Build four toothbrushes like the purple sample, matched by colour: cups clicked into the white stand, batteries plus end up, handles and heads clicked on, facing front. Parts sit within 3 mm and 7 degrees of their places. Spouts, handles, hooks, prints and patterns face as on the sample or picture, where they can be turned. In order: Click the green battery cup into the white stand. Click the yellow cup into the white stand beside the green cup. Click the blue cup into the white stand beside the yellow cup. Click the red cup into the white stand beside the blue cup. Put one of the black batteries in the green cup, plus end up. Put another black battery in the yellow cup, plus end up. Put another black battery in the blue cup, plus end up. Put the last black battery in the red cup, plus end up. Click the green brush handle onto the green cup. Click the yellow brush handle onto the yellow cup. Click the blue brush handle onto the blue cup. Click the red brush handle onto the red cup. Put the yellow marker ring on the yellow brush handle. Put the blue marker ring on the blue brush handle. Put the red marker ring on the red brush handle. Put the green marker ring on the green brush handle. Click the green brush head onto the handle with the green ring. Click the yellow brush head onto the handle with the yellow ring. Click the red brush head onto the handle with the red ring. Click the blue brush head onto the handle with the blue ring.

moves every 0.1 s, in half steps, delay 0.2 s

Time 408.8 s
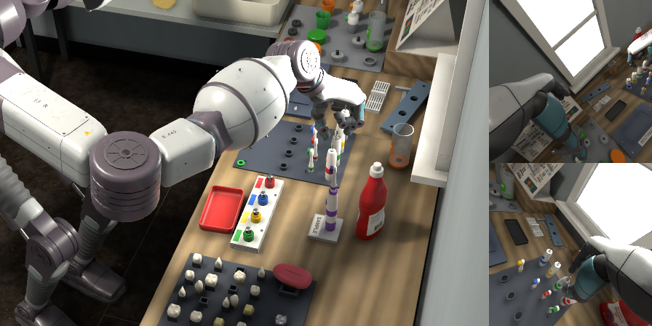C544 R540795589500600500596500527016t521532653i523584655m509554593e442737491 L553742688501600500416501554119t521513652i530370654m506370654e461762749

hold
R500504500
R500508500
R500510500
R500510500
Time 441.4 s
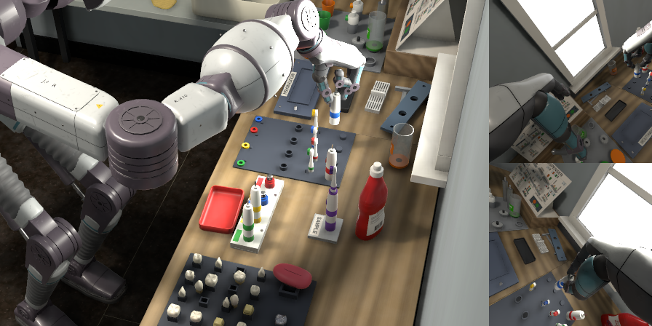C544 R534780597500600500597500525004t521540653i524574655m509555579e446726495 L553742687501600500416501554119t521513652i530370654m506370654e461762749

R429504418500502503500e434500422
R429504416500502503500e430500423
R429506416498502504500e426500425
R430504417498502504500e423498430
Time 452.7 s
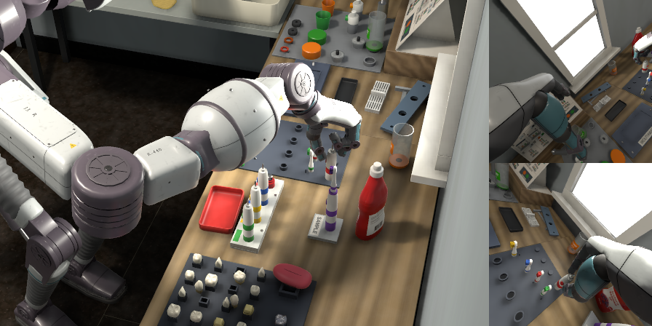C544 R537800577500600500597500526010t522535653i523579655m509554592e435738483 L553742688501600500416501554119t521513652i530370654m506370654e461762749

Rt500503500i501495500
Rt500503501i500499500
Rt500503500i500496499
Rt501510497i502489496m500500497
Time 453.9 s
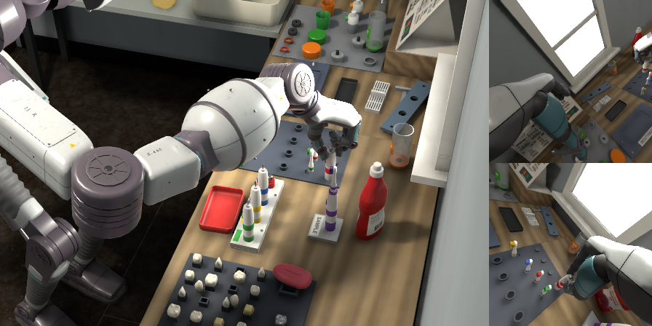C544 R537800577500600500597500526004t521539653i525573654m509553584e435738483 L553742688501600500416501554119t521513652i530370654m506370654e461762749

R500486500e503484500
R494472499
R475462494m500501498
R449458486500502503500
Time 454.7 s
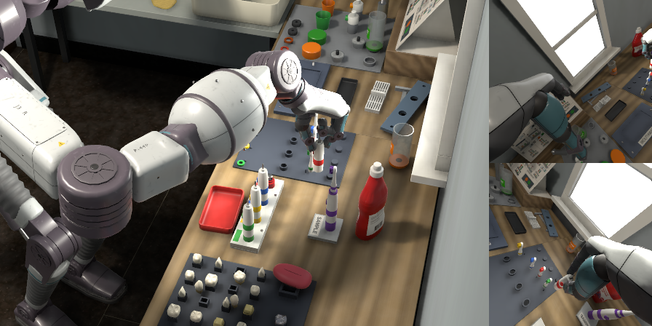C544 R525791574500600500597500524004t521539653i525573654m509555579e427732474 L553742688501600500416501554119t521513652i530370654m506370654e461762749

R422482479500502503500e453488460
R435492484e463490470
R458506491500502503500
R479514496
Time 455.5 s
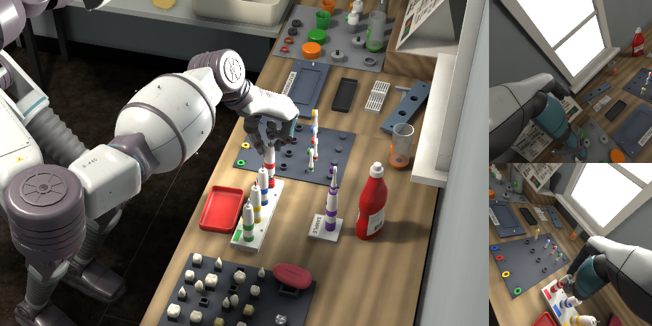C544 R503788568499600500598501522005t521539653i525573654m509555578e415730465 L553742688501600500416501554119t521513652i530370654m506370654e461762749

hold
R502502499
R502504499500502500500
R500508500499502498500
R500508500
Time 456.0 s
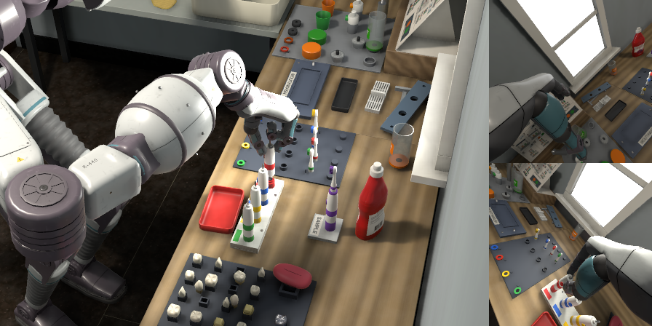C544 R503789568499600500598501521005t521539653i525573654m509555578e415731465 L553742688501600500416501554119t521513652i530370654m506370654e461762749

R500510500t503519495i502482494
R500510500
R500512500
R500510500
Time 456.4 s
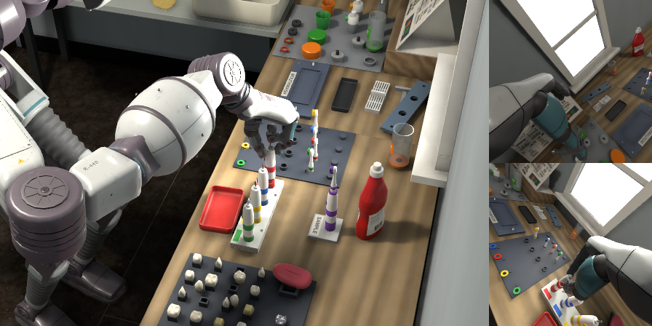C544 R503791568499600499598501521004t522539653i524573655m509555578e415732465 L553742688501600500416501554119t521513652i530370654m506370654e461762749

R499510498
R499510498
R500508500
R500500500
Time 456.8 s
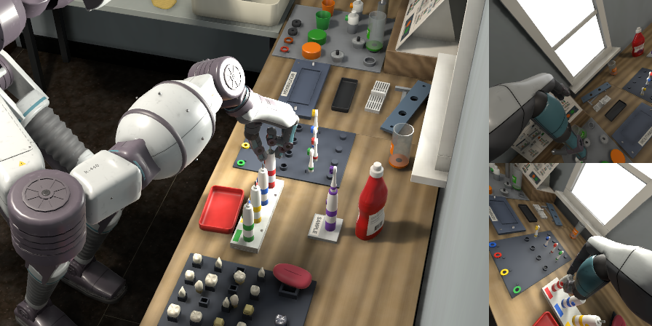C544 R503792568500600499598501521004t521539653i524573655m509555578e415733465 L553742688501600500416501554119t521513652i530370654m506370654e461762749

hold
R500500500
hold
hold
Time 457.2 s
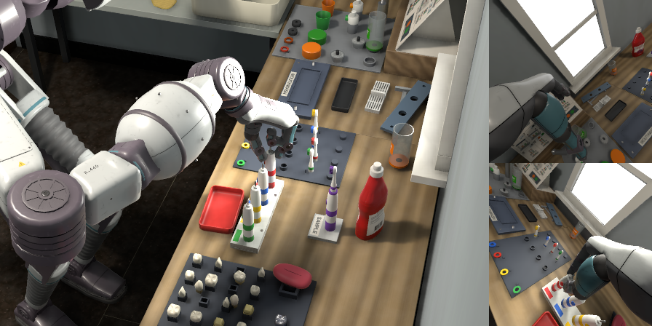C544 R503792568499600499598501521004t521539653i524573655m509555578e415733465 L553742688501600500416501554119t521513652i530370654m506370654e461762749

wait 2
R500498500
R500496500
R498496501501498502500
R498498501503496500500
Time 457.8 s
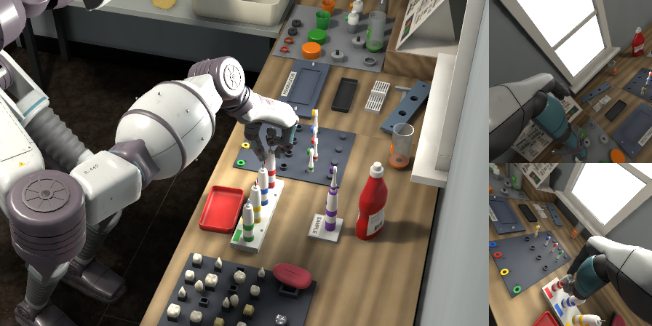C544 R503792568499600499598501521004t521539653i524573655m509555578e415733465 L553742688501600500416501554119t521513652i530370654m506370654e461762749

R500502500
R500506500
R501506502
R501506502
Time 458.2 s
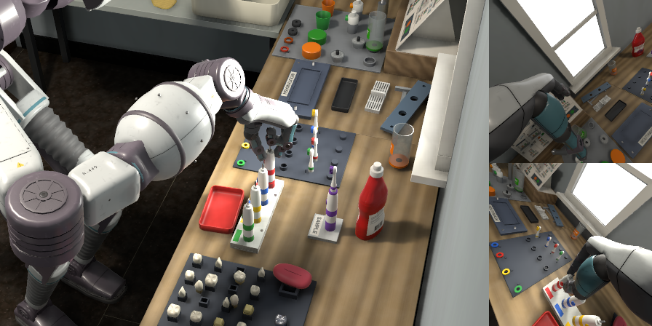C544 R503793568499600500597501523004t521539653i524573655m509555578e414734465 L553742687501600500416501554119t521513652i530370654m506370654e461762749

hold
hold
hold
hold
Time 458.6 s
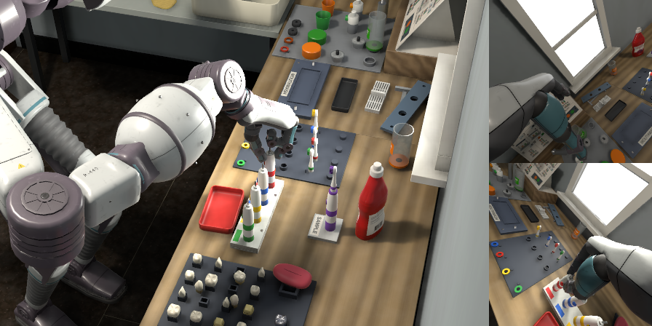C544 R503793568499600500597501523004t521539653i524573655m509555578e414734465 L553742688501600500416501554119t521513652i530370654m506370654e461762749

R500500500
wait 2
R500506500
R500512500
R500516500
R499522498
hold
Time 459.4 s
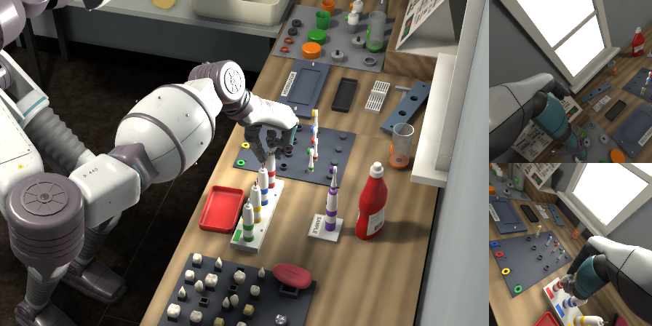C544 R503794568500600500597500523004t521540653i524573655m509555578e414735465 L552742688501600500416501554119t521513652i530370654m506370654e461762749

hold
R500516500t502517494i504480493
R500512500
hold
hold
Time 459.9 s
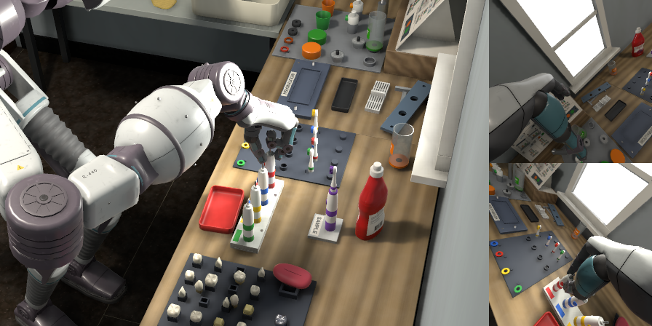C544 R503794568500600500597500523005t521539653i525573655m509555578e414735465 L552742688501600500416501554119t521513652i530370654m506370654e461762749

hold
hold
hold
R502500499500500500500
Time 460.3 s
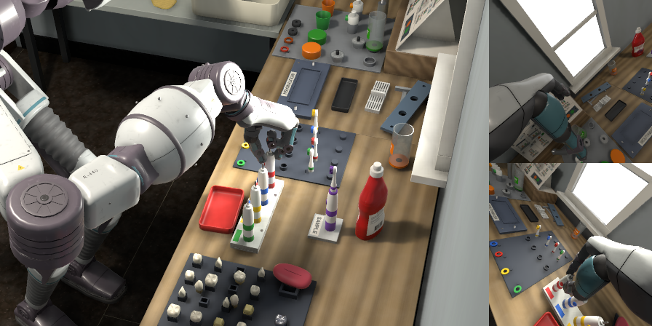C544 R504794568500600500597500522005t522539653i526572655m509555578e414736465 L553742688501600500416501554119t521513652i530370654m506370654e461762749

hold
hold
hold
R500500500
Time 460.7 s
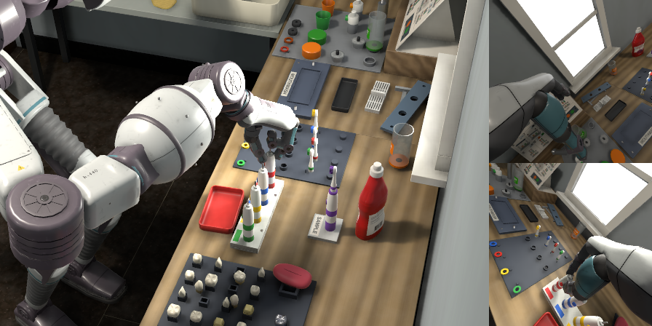C544 R504794568500600500597500522005t522538653i526572655m509555578e414736465 L553742688501600500416501554119t521513652i530370654m506370654e461762749

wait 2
Rt502519494i501482493
hold
R500504500t501510498i501491497
R497508500t501500500i501500500
R497512500498498501500t501499500
Ri501501500
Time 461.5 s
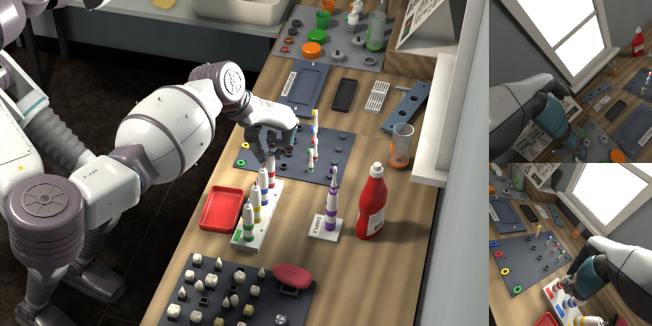C544 R503794568500600500597500522007t521537653i525573655m509555578e414736465 L553742688501600500416501554119t521513652i530370654m506370654e461762749

Rt501499500
R500508500501500502500t500499500i500501500
Rt500495500i500505500m500500501
Rt500493500i498510500m500499507
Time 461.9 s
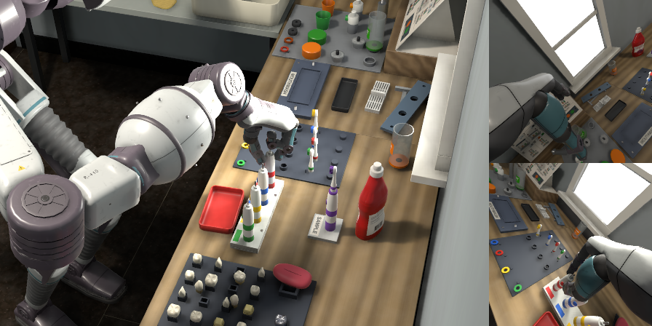C544 R504795568499600500597501523009t522536653i525575655m509555578e414736465 L553742688501600500416501554119t521513652i530370654m506370654e461762749

Ri498510500m500498509
Rt500498500i498505500m500498509
R498496501t500502501m500500507
R498490501m500501505
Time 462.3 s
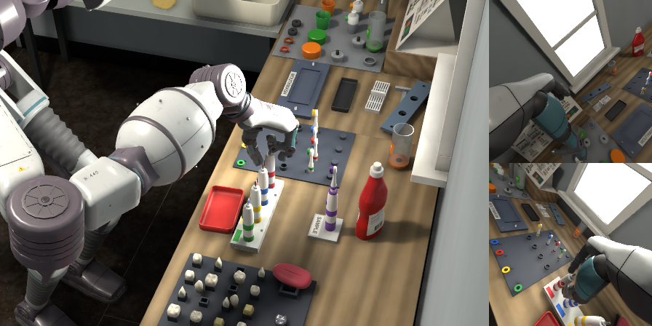C544 R503795568499600500597501523019t522530653i523584655m509553587e414736465 L553742688501600500416501554119t521513652i530370654m506370654e461762749

R500482500m500500503
R502478499m499501502
R502474499
R500466500
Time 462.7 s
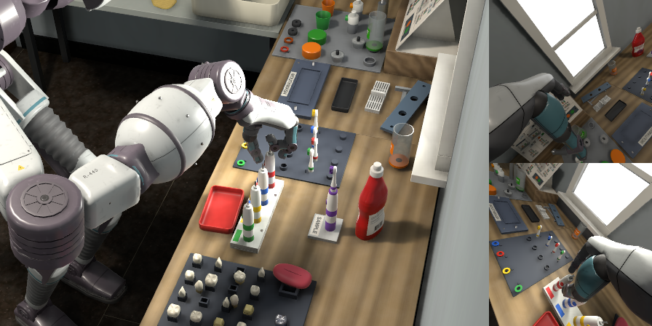C544 R503792568499600500597501523016t522532654i523584655m509554592e414735465 L553742688501600500416501554119t521513652i530370654m506370654e461762749

R500464500e503472498
R500470500
R500482500
R500490500
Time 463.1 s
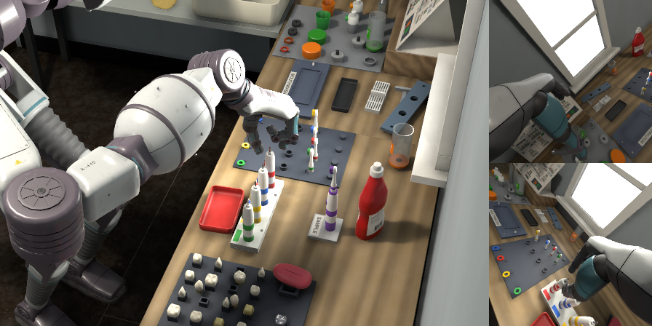C544 R503786568499600500597501523017t522532654i523584655m508554593e414730464 L553742688501600500416501554119t521513652i530370654m506370654e461762749

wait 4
Rt499499500i499502501
Rt499490501i498513502
Rt499473502i498527502
Rt500461500i499538498
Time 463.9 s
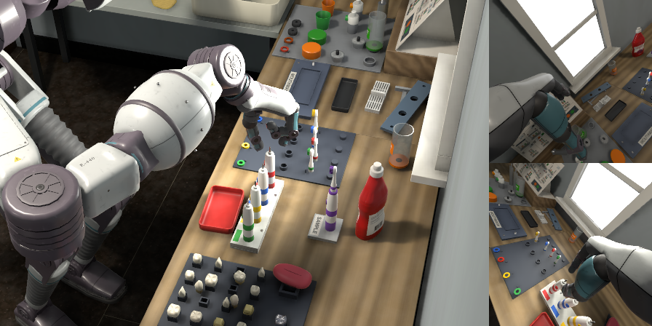C544 R503784568499600500597501523021t521530654i522588656m508554593e414730464 L553742688501600500416501554119t521513652i530370654m506370654e461762749

Rt501468498
Rt501479496i501518496
hold
hold
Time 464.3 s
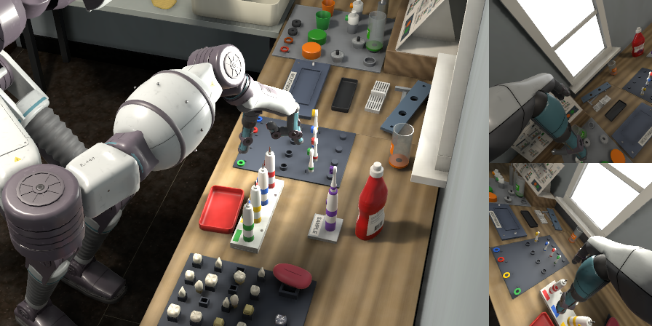C544 R503784568499600500597501523079t522491653i521626654m508555593e414730464 L553742688501600500416501554119t521513652i530370654m506370654e461762749

hold
R500498503t500503501i500496501
R498496507t500507501i500493501
R495500514500498500500t500510501i500491501
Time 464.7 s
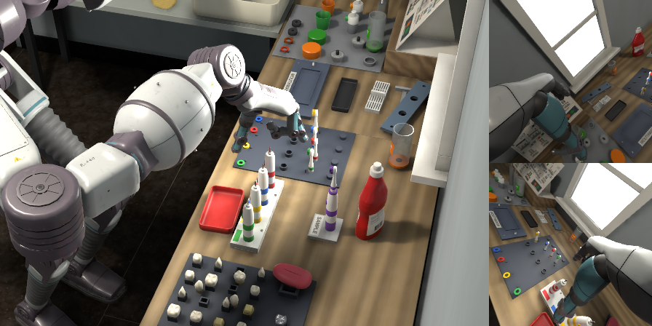C544 R503784568499600500597501523083t522487652i522627654m508555593e415730464 L553742688501600500416501554119t521513652i530370654m506370654e461762749

R493506518500496500500t499511500i499493499
R491512522500494500500t499511500i499495498
R489516526500494500500t500511500
R488522531500492500500t500511500i500496499
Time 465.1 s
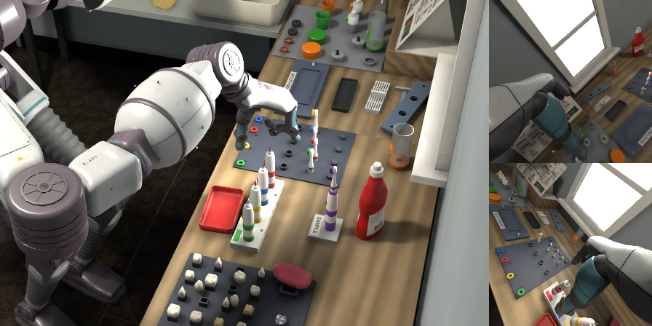C544 R502785572499600500597501526063t521500653i521613656m508555593e416730465 L553742688501600500416501554119t521513652i530370654m506370654e461762749

R486524535500492500500t500510498i500493500
R486528538500492500500t501510491i500490496
R484530539500492500500t502511484i501489490e516516515
R484530539500490500500t502510482i502490485e516514515
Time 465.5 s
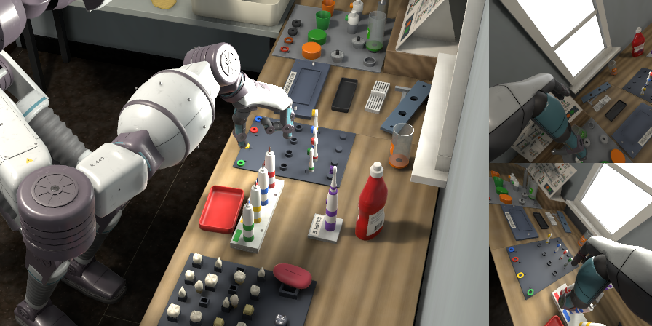C544 R499791580499600500595501532042t522516648i521602652m508555593e419734468 L553742688501600500416501554119t521513652i530370654m506370654e461762749

R486528538499490498500t502507488i503492485
R485530536500490500500t501507495i503492491
R484530539502492499500i502491496
R484530539502492499500t500505500i501491499
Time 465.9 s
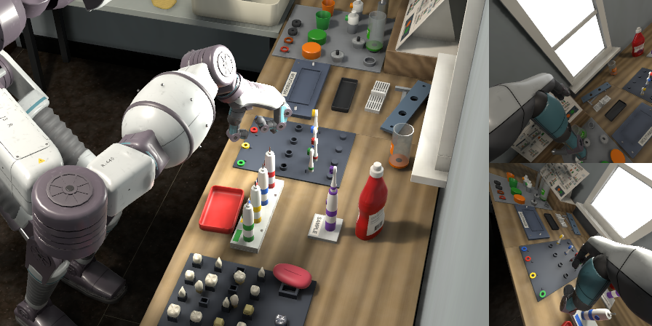C544 R496797588499600500592501538025t524526634i525590636m508555593e423738472 L553742688501600500416501554119t521513652i530370654m506370654e461762749

R484530539500490500500t500507500
R485532536500490500500t500496500i500499499e516514518
R486532538500490500500t500501498i501494498m501500498e517520522
R487532532500492500500t500499500i500499500m501500500e512520516
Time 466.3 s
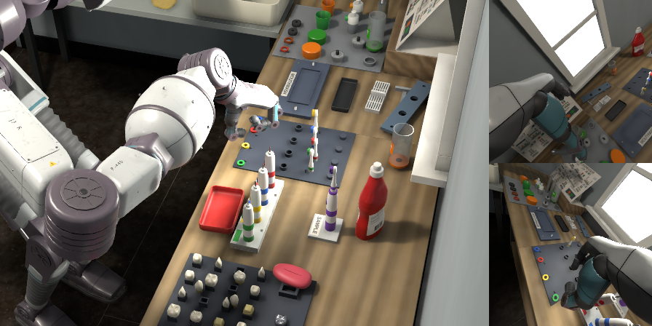C544 R493804596500600500590500544019t524529634i526584635m508555593e426743476 L553742688501600500416501554119t521513652i530370654m506370654e461762749

R487532530500492500500t500503500m500500501
R489532526500492500500t500504500
R493530520500494500500t500503499i500498499m500500499
R495528514502494499500t500506498i501493498m500499496
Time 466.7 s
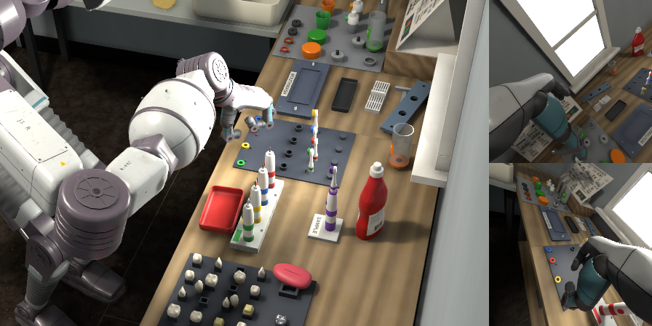C544 R490810602500600499587501549015t524532633i526582635m508555593e428747479 L553742688501600500416501554119t521513652i530370654m506370654e461762749

R496526511t500501500i500501500m500499500
R496522505500496500500t500500501m500500502
R500518503i499504501
R500514500
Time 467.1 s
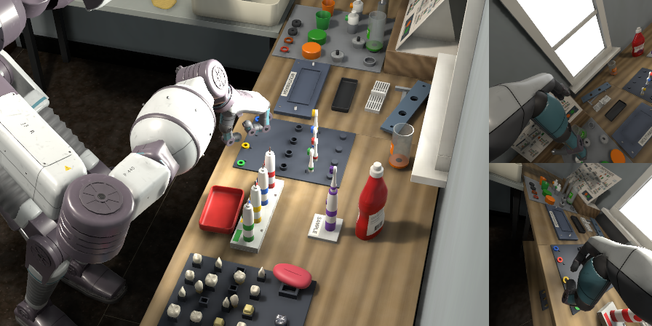C544 R490815603500600500586500552012t524535633i526581635m509554592e428751481 L553742687501600500416501554119t521513652i530370654m506370654e461762749

R500512500
hold
hold
hold
